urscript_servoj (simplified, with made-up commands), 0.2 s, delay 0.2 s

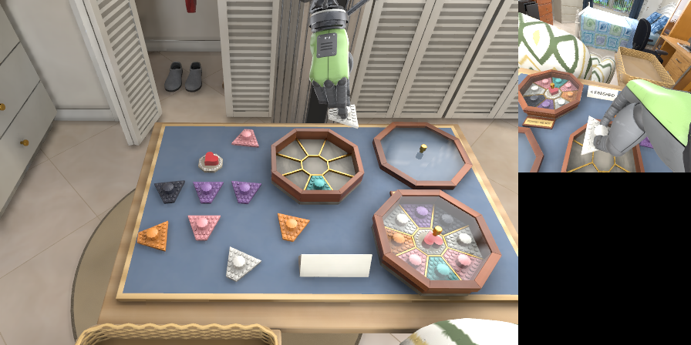R joints -37 45 117 -50 96, 330 -342 181, 24 21 -95, 62 -78 -2, 8, tips 15 30 124, 16 61 125, 7 45 62, -10 43 56. Torso joints 901. Base. Camera 668 -780 604, -53 39 -75, 58 81 1
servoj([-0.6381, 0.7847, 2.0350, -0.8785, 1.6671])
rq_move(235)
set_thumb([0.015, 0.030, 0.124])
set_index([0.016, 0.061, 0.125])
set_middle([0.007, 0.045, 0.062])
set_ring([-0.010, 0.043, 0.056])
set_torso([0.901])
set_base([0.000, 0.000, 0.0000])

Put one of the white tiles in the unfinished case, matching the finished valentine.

servoj([-0.5982, 0.7341, 2.0216, -0.8448, 1.5927])
rq_move(255)
set_thumb([0.016, 0.041, 0.121])
set_index([0.017, 0.051, 0.122])
set_base([0.000, 0.000, 0.0003])
